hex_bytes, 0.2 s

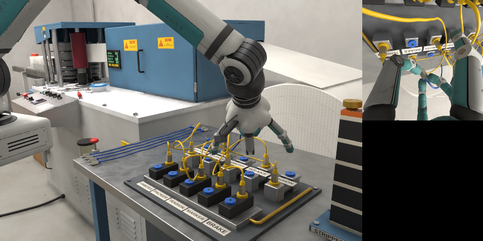R 165 249 727, 20 81 56, 13 -58 80, 20, tips 0 -17 132, 89 -29 145, 12 15 133, -11 14 133, -89 -29 145. Base. Camera 1189, -1 26 97, 100 3 0

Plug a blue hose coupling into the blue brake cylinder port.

8097DF831800800800F6D800800800800800800800800800800800800800800800800800800
